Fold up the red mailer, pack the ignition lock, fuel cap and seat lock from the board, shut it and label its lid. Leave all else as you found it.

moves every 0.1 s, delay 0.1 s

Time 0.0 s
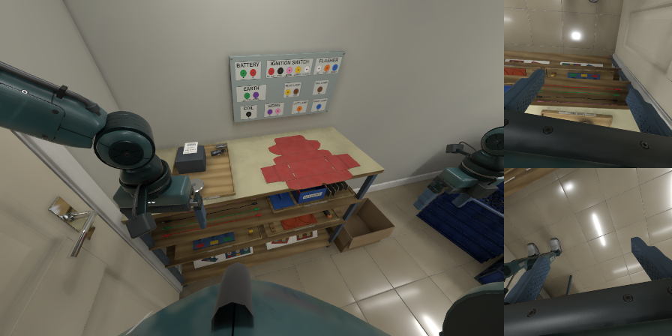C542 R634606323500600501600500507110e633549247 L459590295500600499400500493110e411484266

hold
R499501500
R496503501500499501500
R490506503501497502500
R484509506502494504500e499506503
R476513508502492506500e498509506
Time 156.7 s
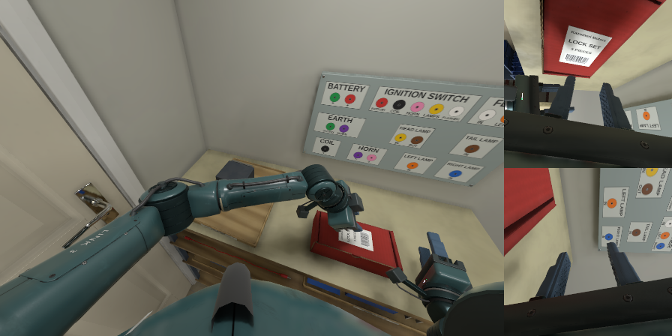C542 R614614300549510586487403518051e577593179 L570608311569572502517481597039e460572296

L455482516
L455482516
L456482516e460490503
L463485513
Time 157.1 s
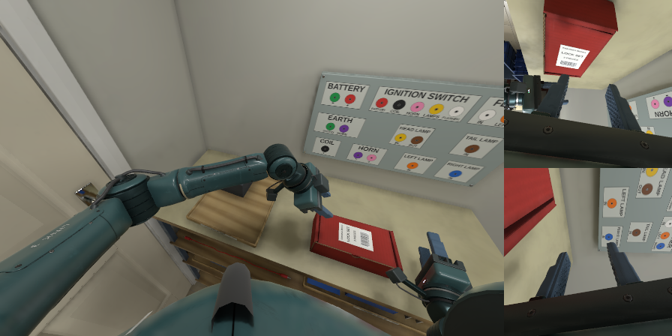C542 R614614300549510587487403518051e577593179 L553601317569572502517481597050e442570299

L474489510
L486494505
hold
hold
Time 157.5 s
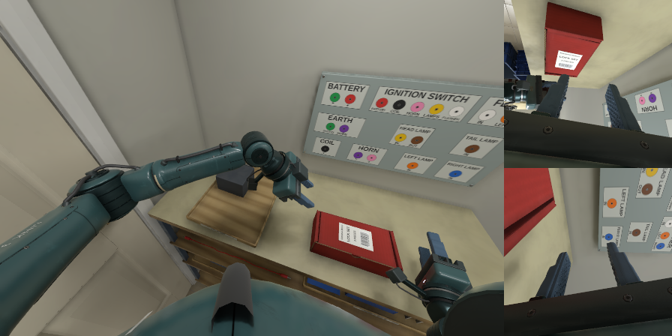C542 R614614300549510586487403518051e577593179 L541596322569572502517481597050e431567300

hold
hold
hold
hold
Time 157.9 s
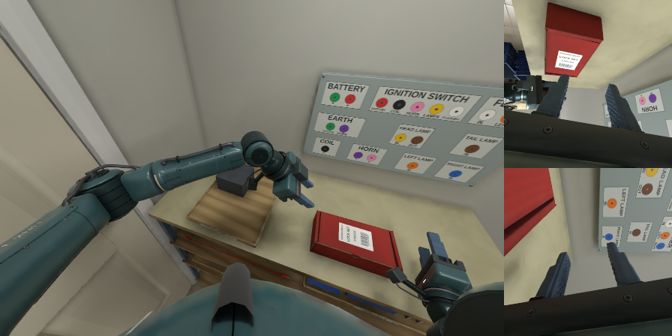C542 R614614300549510586487403518051e577593179 L540596322569572502517481597050e431567300

hold
hold
hold
hold
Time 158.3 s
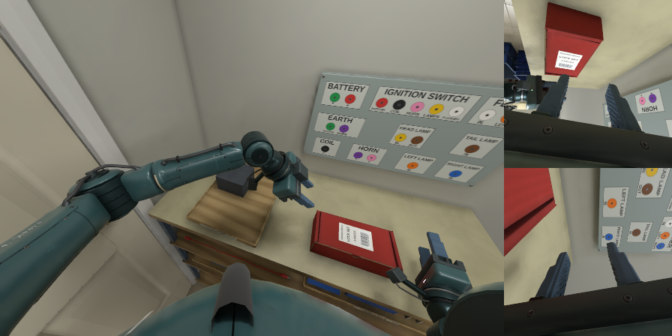C542 R614614300549510586487403518051e577593179 L541596322569572502517481597050e431567300

done
